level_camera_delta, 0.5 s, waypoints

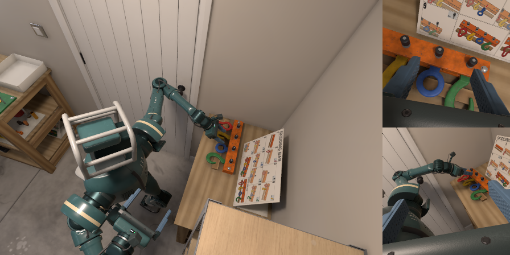R -73 718 183, 46 20 86, 85 18 -50, 110. L 256 1030 642, 73 67 -14, -19 0 -98, 70. Base. Camera 2063, 6 83 56, 100 -7 0

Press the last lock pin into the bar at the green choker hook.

done
